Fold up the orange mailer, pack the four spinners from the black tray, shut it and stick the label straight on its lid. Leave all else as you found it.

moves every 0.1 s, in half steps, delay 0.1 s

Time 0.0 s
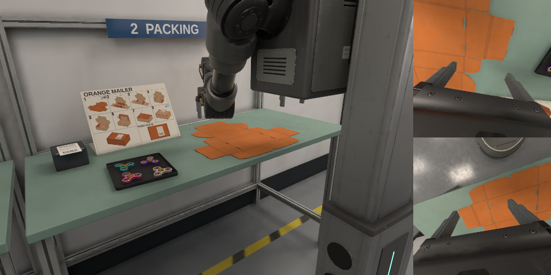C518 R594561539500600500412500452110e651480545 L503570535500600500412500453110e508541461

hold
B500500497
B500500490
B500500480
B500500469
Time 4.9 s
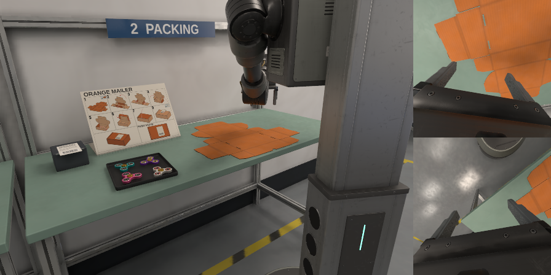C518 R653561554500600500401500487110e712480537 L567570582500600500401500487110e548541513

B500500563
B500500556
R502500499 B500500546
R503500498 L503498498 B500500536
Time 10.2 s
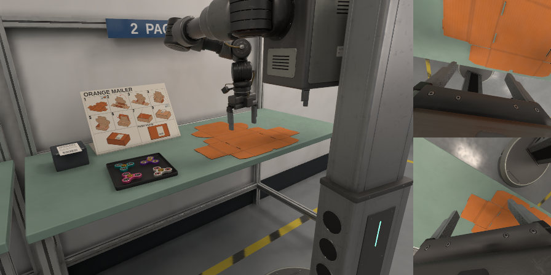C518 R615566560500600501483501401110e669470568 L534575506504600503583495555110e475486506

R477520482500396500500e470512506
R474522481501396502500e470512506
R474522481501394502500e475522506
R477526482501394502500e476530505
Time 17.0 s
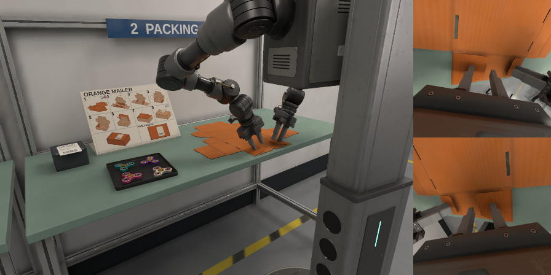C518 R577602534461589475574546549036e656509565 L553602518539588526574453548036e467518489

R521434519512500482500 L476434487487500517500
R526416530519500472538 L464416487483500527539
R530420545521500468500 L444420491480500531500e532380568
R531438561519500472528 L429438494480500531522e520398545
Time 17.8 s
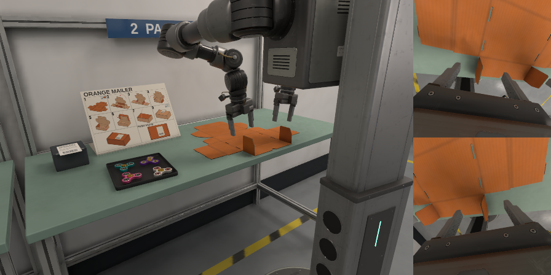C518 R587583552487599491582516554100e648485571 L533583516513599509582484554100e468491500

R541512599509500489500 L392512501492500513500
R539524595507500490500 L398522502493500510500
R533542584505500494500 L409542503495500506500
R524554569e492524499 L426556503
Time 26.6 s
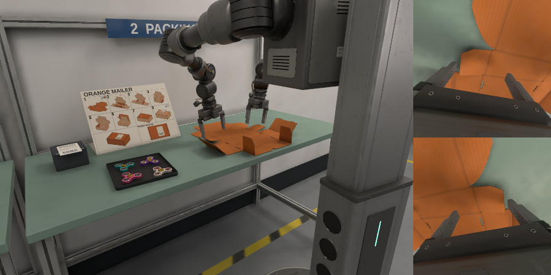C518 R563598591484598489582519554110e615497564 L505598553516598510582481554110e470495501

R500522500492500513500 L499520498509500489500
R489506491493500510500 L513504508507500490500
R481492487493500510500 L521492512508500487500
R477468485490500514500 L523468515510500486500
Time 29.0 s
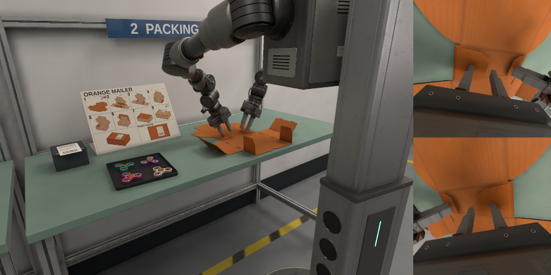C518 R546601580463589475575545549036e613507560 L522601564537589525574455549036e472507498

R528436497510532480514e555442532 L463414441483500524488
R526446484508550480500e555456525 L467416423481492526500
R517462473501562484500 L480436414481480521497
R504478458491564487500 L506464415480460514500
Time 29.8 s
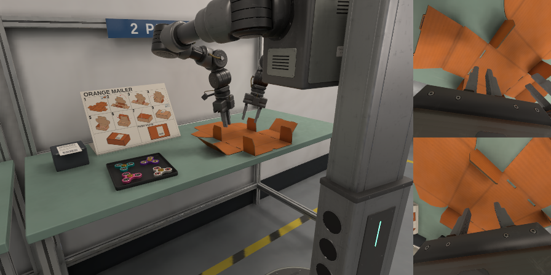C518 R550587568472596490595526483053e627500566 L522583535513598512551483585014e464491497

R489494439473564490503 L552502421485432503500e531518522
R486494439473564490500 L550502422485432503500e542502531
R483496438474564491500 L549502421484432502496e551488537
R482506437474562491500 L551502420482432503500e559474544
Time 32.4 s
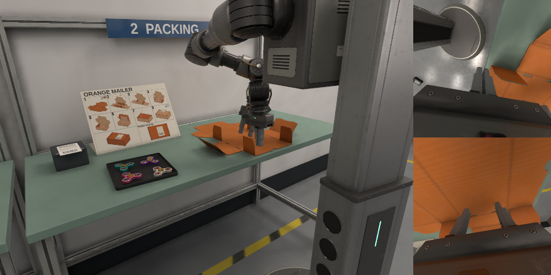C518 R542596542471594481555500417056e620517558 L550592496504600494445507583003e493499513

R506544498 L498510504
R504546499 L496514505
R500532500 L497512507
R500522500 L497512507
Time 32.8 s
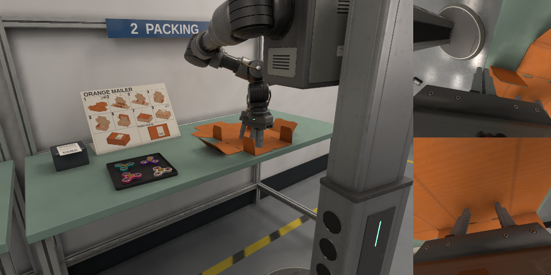C518 R542603542472594481555500417056e620520557 L549595496504600494445507583003e493500512

R502518499 L497510507
R500516500 L494506509
R500520500 L490498514
L488488518
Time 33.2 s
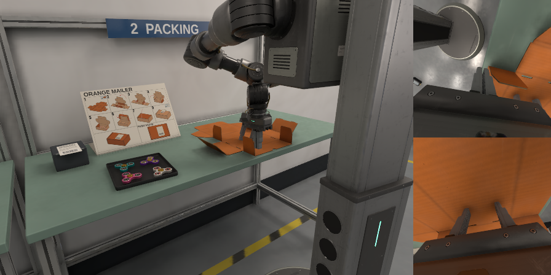C518 R542605542471594481555500417056e620522556 L549596498504600494445507583003e492501512

L486480522
L483470527
R499520498 L476464535
L470464544
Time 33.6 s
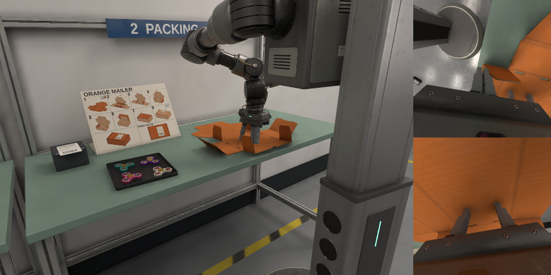C518 R542605542471594481555500417056e620522556 L546591502504600494445507583003e489497512

R502520499 L467470550
L463478556
L463486556
L462496557e480478492
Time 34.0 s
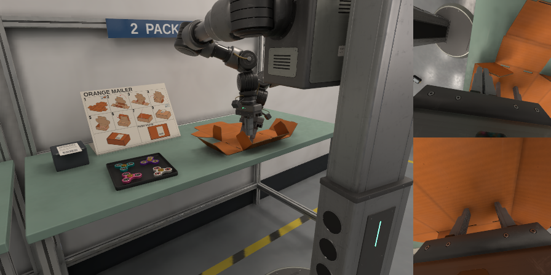C518 R542605542471594481555500417056e620522556 L540585510504600494445507583003e484490510

L462504557e483484493
L462514557
L464516553
L470496544501500502500
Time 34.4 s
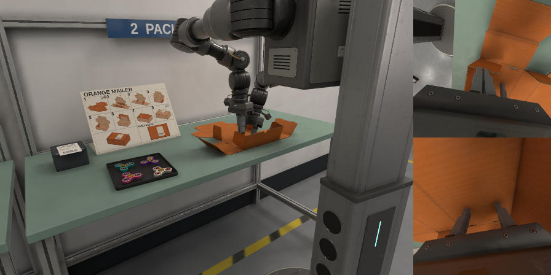C518 R542605542471594481555500417056e620522556 L534586521504600494445507583003e481487509

L471474543505500504500
L458476565513500508500
L440492592518500512500e502478503
L427502608522500514500e506486505
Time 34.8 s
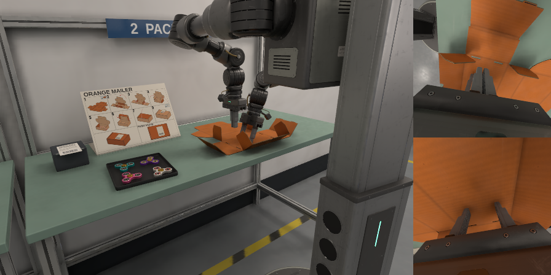C518 R542605542471594481555500417056e620522556 L526582532500600500445500583003e479484508

L427502611523500515500e509490506
L427502611523500515500e508498504
L429504610523500515500e512504506
L436518597522500514500e516516508
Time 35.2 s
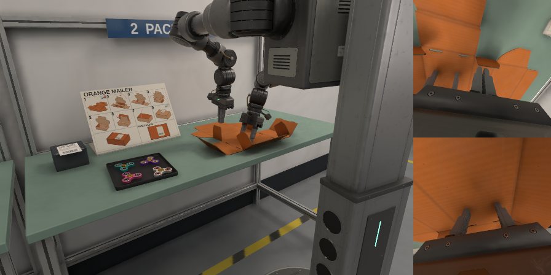C518 R542605542471594481555500417056e620522556 L512583554490598515445482582003e480481509

L446532580517500510500e519524509
L463554556509502506500
L477568536
L490554517503500500500
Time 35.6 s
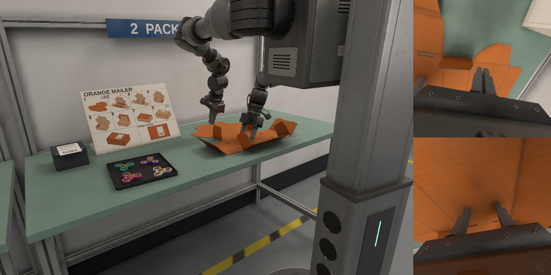C518 R542605542471594481555500417056e620522556 L502590568484596523447472580003e484486511

L497524507
L501506502
hold
hold
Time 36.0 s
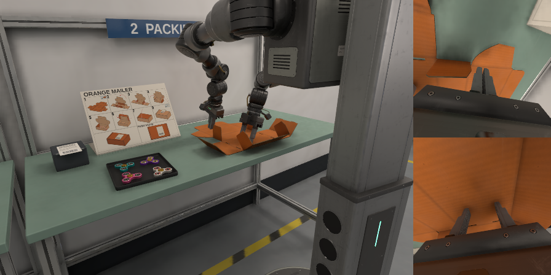C518 R542605542471594481555500417056e620522556 L502595569484596525447470580003e486492511

hold
hold
L498504504
L498506504
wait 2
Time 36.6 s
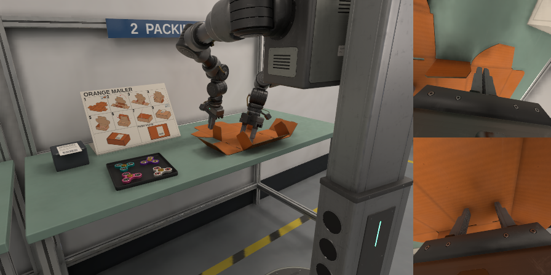C518 R542605542471594481555500417056e620522556 L502595569484596525447470580003e486492511

hold
L502502499
L504502495
L506498488
L508492484
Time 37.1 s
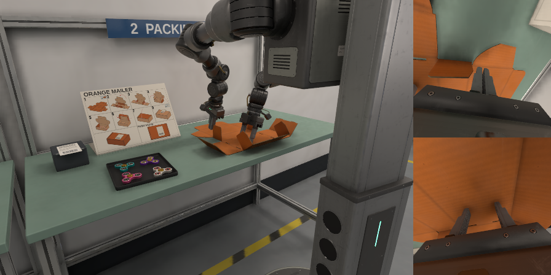C518 R542605542471594481555500417056e620522556 L502595568484596525447470580003e486492511

L512484482
L512476479
L518470470
L525468463
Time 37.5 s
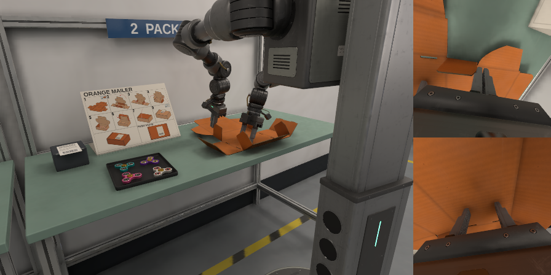C518 R542605542471594481555500417056e620522556 L505591564483595525447470579003e483489510

L530470456501500502500e492472499
L531476454505500504500e501476502
L532486452509502506500
L534494451509502506500
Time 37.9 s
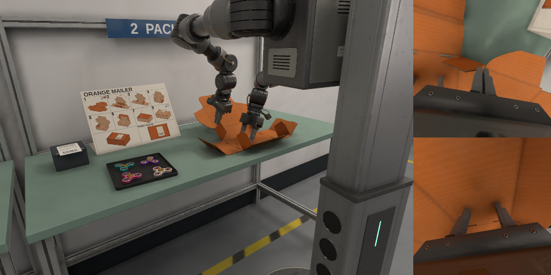C518 R542605542471594481555500417056e620522556 L510585556481594529448465578003e481484510

L534504451510500507500
L532512452510500507500
L532518452509500506500
R502514499 L529524455506500505500
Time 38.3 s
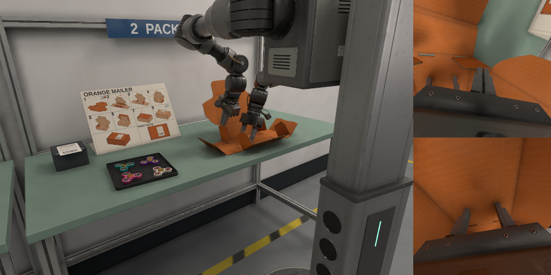C518 R542605542471594481555500417056e620522556 L517584546476590537451456575003e485484511

R502480499 L519526472
R509444499 L508522487501500502500
R529422496507490495500 L500520497
R559432490511478492500e525448531 L498522501
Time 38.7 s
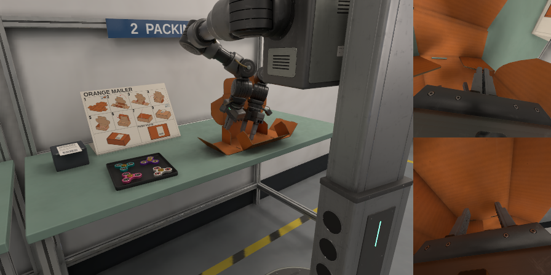C518 R544598542472594481556500417056e621520558 L520587541474588539452453574003e489488513

R578446486516470488500e530444532 L497520502
R590456488518468487500e529430533 L497520502
R596460490517466486500e526414533
R601464494516468484500e525404531
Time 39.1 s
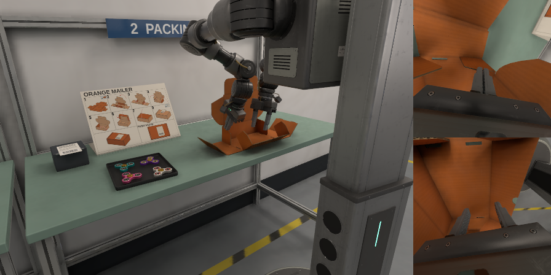C518 R560587538482598489571505430056e627508564 L520587541474588540452452574002e490489513

R603480503515478480500e512418521
R601498514515490477500e505430514
R583520524510496480500e507462507
R556536527507500485500
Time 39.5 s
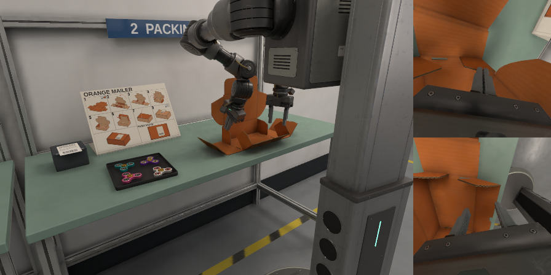C518 R580583539495600498580503440056e631492569 L520587541474588540452452574002e490489513

R528532519
hold
hold
hold
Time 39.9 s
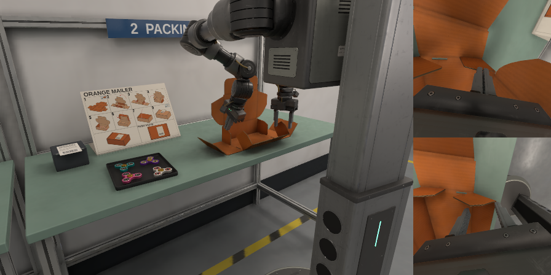C518 R586588542500600500580500440056e633492569 L520587541474588540452452574002e490489513

hold
hold
R497502507
hold
R496504505
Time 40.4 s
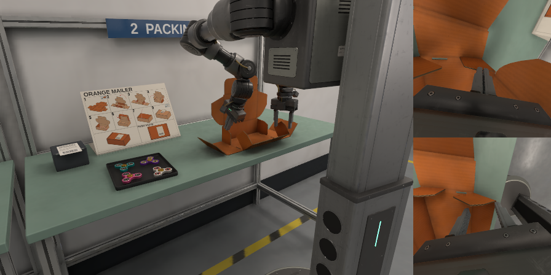C518 R585588542500600500580500440056e632492569 L520588541474588540452452574002e490489513

hold
hold
hold
R491500511
R485498523
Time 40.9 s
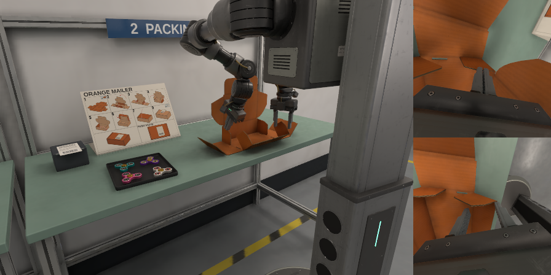C518 R585588542500600500580500440056e632492569 L520588541474588540452452574002e490489513

R481494528500502500500
R484492529500506500500
R483490534500516500500
R483492542500524500500
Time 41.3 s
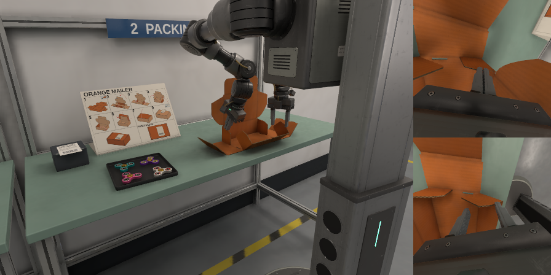C518 R582587546500600500579500439056e632491569 L520587541474588540452452574002e490489513

R483494549500532500500
R483498549500534500500
R480502551500532500500
R479508550500526500500
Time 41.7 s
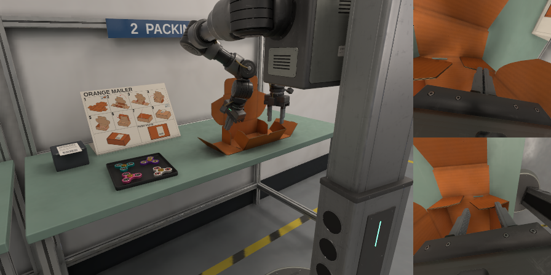C518 R580585555500600500565500424056e632490569 L520587541474588540452452574002e490489513

R478514548502516499500
R476518542
R482520530
R490520517
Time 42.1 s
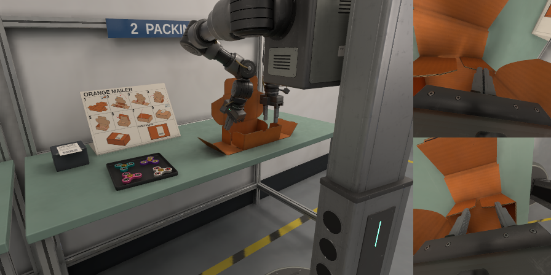C518 R575587563501600500555499416056e629491568 L520587541474588540452452574002e490489513

R496522508
R500524503
R500522500500500500503
R500522500500500500503
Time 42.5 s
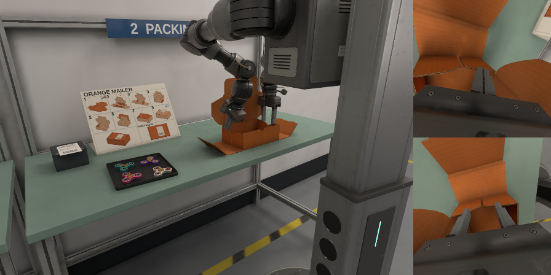C518 R574588565500600500555500416055e627492568 L520587541474588540452452573002e490489513

hold
hold
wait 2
L497500500e501490502
L494484495497504500500
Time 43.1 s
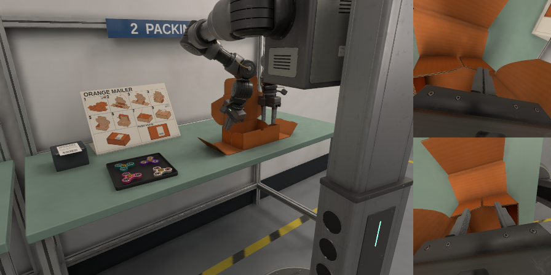C518 R574588565500600500555500416055e627492568 L520587541474588540452452573002e490489513

L486480483497522507500
R500522500498500501506 L474484474499544513500
L468492469500556517500
L466496466501560519500e433504462
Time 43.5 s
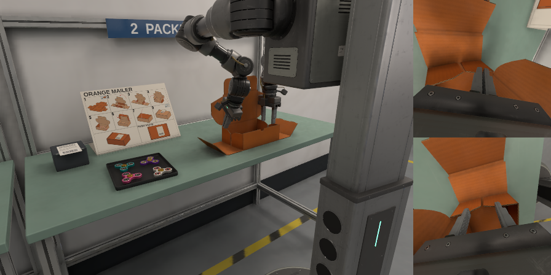C518 R574588566500600500555501416059e628492568 L517584537477587544471450582003e486485512

R502526499 L466498466500560520500e412524445
L464498464498560518500e391538416
L464498464500558517500e384534399
L466500463500558517500
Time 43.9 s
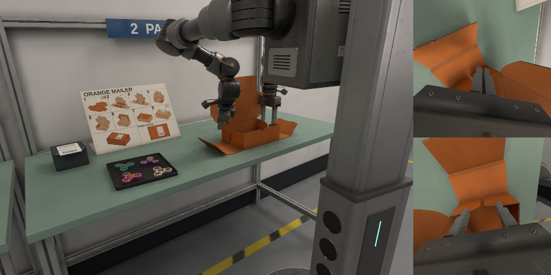C518 R574588566499600501555501416060e628492568 L510582529486584552513449585003e469489501

L469500463500558517500
L471498467500558517500
L467500467502558516500
L463502465502558516500
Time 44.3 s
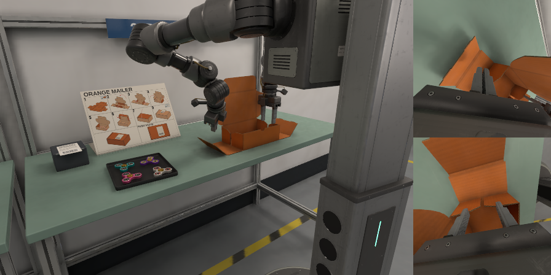C518 R574588566499600501555501416060e628492568 L504582520497583555551454572003e448493478

L455512468503550515500
L452524478503538510500
L442544487500524507500e480512421
L432560494e490516441
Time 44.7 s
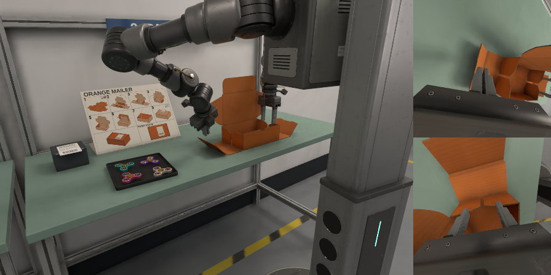C518 R574588566499600501555501416060e628492568 L495585514506583556575459553003e437497452

L450570502502504496500e497526461
L485572510506500488500e508544484
L518558522508500487500e515548507
L535538529507500490500e517542524
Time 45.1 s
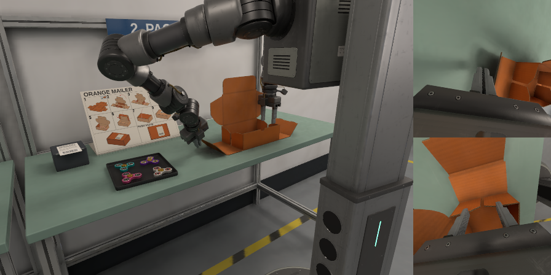C518 R574588566499600501555501416060e628492568 L488598514511581558574455549003e437502444

Re493508497 L546518533
L550504536502500496500
L547488535
L538478529
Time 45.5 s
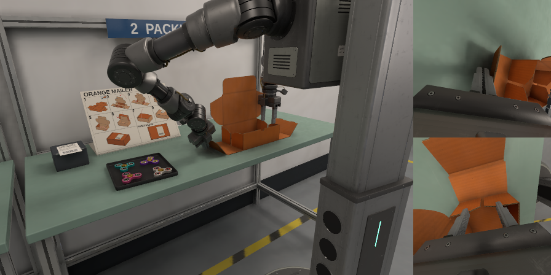C518 R574588566499600501555501416060e628491568 L497601520514579560573451548003e440509450

L533466528498500501500
L530458525497500502500
L530454525496500505500
L533456526495500506507
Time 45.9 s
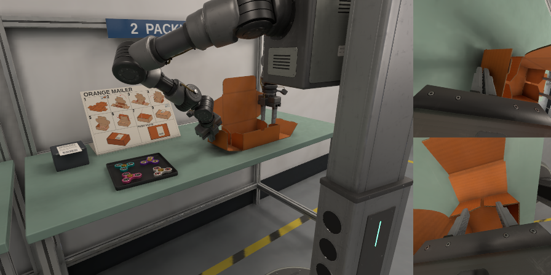C518 R574588566499600501555501416060e628491568 L503594524513579559573452548003e442507457

L537460528493500507500
L539464531494500509534
L543474533493500510500e547460604
L544482535489500513524
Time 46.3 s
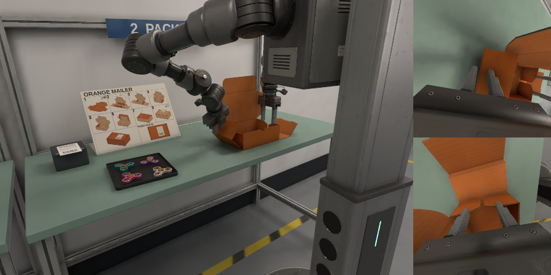C518 R574588566499600501555501416060e628491568 L511585529508582557576458550031e446501470

L544490535491500511500
L547498538494500509500
L546512536
L542526534
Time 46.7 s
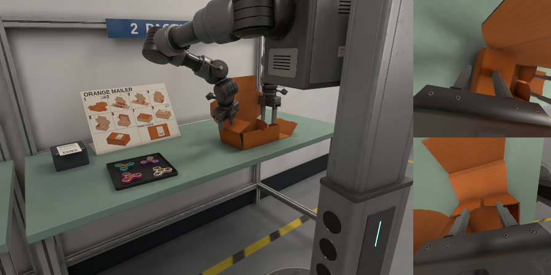C518 R574588566499600501555501416060e628491568 L520583535503585553578465551048e458495490

L531536527497498502500
L517540517497500502490
L507544510493500510500
L498548501483500522467
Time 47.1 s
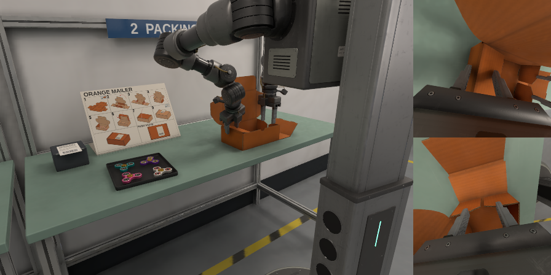C518 R574588566499600501555501416060e628491568 L526590539501585552579467552048e467499497

L493546497477500533500e591502565
L489546495472500540500e611506566
L493546500476500532500
L494548502486500518491
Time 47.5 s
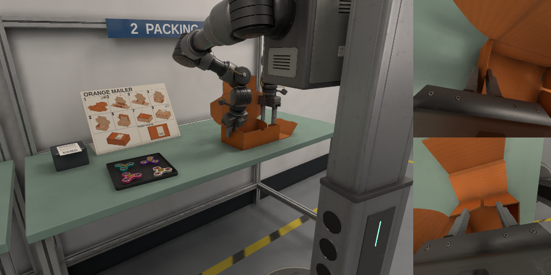C518 R574588565499600501555501416060e628491568 L524596537480590539583495555018e483500508

L494538502495500503483
L498528504
hold
hold
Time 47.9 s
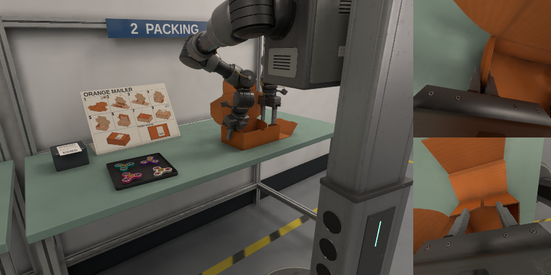C518 R574588565499600501555501416060e628491568 L523599537476590536584500555009e489502510

L501532504
L501538504
L501544504
L501546504
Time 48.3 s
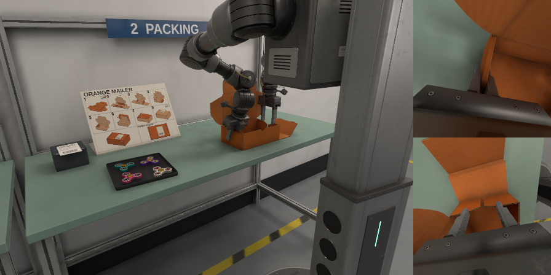C518 R574588565499600501555501416060e628491568 L523599537475590537584500555009e489502510

L501542504
hold
hold
L501536504498500497507
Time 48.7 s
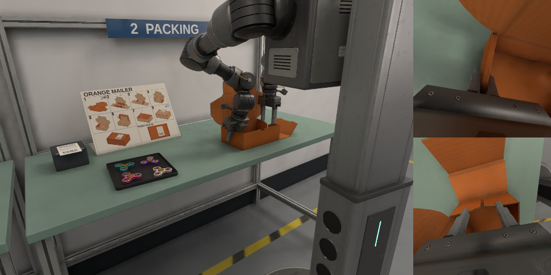C518 R574588565499600501555501416061e628491568 L523601537476590536584500555009e489504510

L498538504
L498540504
L498538504
L496532505504500502507
